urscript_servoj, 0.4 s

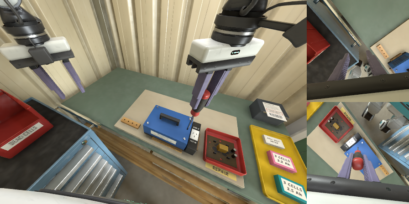R joints 130 29 -103 104 -55 90 46, 383 -97 279, 0 0 -100, -42 91 0, 29. L joints 119 67 -94 106 -73 108 83, 400 349 256, 0 0 -100, 68 -74 0, 53. Torso joints 376. Base. Head 8 45. Camera 151 11 497, 70 10 -71, 14 -99 0
servoj([2.2713, 0.5085, -1.7992, 1.8106, -0.9527, 1.5639, 0.7981]) # right
rq_move(198) # right
servoj([2.0730, 1.1739, -1.6458, 1.8420, -1.2736, 1.8869, 1.4497]) # left
rq_move(148) # left
set_torso([0.376])
set_base([0.000, 0.000, 0.0000])
set_head([0.1383, 0.7869])

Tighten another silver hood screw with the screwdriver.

servoj([2.1838, 0.5191, -1.7176, 1.7615, -1.0172, 1.6344, 0.1827]) # right
rq_move(255) # right
set_base([0.000, 0.000, -0.0002])
